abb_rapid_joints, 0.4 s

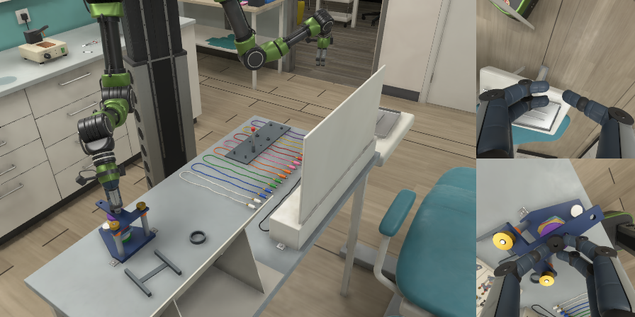R joints 28 11 98 13 -71 161, 543 -439 134, -1 1 -100, -99 16 1, 14, tips 0 -17 144, 12 19 146, -12 7 143. L joints 74 13 102 -30 -89 -134, 164 709 181, 0 0 -100, -60 80 0, 17, tips 0 18 130, 12 -17 131, -12 -16 130. Torso joints 756. Base. Camera 1532 -635 909, -71 44 -55, 55 84 -3
T_ROB_R: MoveAbsJ [28.1,10.7,97.7,12.8,-70.8,161.4], vmax, fine, tool0;
T_ROB_R: g_MoveTo 13.5;
T_ROB_R: Set_thumb [0.0,-17.5,144.1];
T_ROB_R: Set_index [11.5,19.0,146.3];
T_ROB_R: Set_middle [-11.5,7.3,143.3];
T_ROB_L: MoveAbsJ [74.2,13.3,102.2,-30.4,-88.8,-134.2], vmax, fine, tool0;
T_ROB_L: g_MoveTo 17.2;
T_ROB_L: Set_thumb [0.0,17.8,129.7];
T_ROB_L: Set_index [11.5,-17.1,131.3];
T_ROB_L: Set_middle [-11.5,-15.9,130.2];
Set_torso [756.2];
Set_base [0.0,0.0,0.0];

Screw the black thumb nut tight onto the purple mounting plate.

T_ROB_R: MoveAbsJ [31.0,12.7,95.2,26.8,-78.3,137.9], vmax, fine, tool0;
T_ROB_R: g_MoveTo 24.5;
T_ROB_R: Set_thumb [0.0,-23.4,144.8];
T_ROB_R: Set_index [11.5,24.2,146.5];
T_ROB_R: Set_middle [-11.5,15.1,144.5];
T_ROB_L: g_MoveTo 17.1;
T_ROB_L: Set_thumb [0.0,17.3,129.7];
T_ROB_L: Set_index [11.5,-17.6,131.2];
T_ROB_L: Set_middle [-11.5,-16.0,130.2];
Set_base [-0.2,-0.1,0.0];
